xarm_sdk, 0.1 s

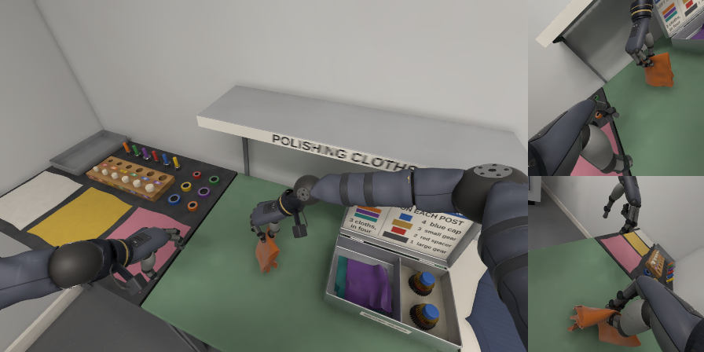R 510 0 128, 0 1 -100, 11 99 1, 0, tips 14 33 125, 26 46 124, 7 49 126, -10 43 56, -22 42 51. L 415 242 173, 8 -5 -100, -90 43 -9, 70, tips 15 -4 124, 24 -90 125, 6 -89 125, -10 -41 66, -21 -39 60. Head 0 43. Camera 133 0 721, 73 0 -68, 0 -100 0
right.set_servo_cartesian([509.8, 0.2, 127.7, 179.5, -0.1, 173.5])
right.set_gripper_position(0)
right.move_thumb(14.4, 33.0, 124.6)
right.move_index(25.6, 46.1, 124.4)
right.move_middle(7.0, 48.5, 126.0)
right.move_ring(-10.1, 42.7, 55.8)
right.move_little(-21.9, 41.9, 50.8)
left.set_servo_cartesian([414.8, 241.9, 173.2, -174.8, -0.4, -115.3])
left.set_gripper_position(621)
left.move_thumb(15.2, -4.3, 124.1)
left.move_index(23.9, -89.5, 125.4)
left.move_middle(6.4, -89.4, 125.4)
left.move_ring(-9.6, -40.6, 65.5)
left.move_little(-21.3, -39.2, 59.8)
head.move(0.0, 43.0)

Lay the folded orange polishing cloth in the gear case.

right.set_servo_cartesian([507.3, -14.6, 133.3, 179.5, -0.1, 170.5])
right.move_thumb(18.3, 63.7, 111.6)
right.move_index(19.2, 35.3, 119.1)
right.move_middle(4.0, 33.2, 116.6)
right.move_ring(-10.6, 42.3, 56.3)
right.move_little(-21.5, 41.9, 50.8)
left.set_gripper_position(622)
left.move_thumb(15.5, -3.8, 124.5)
left.move_middle(6.1, -90.0, 125.0)
left.move_little(-21.1, -39.2, 59.4)
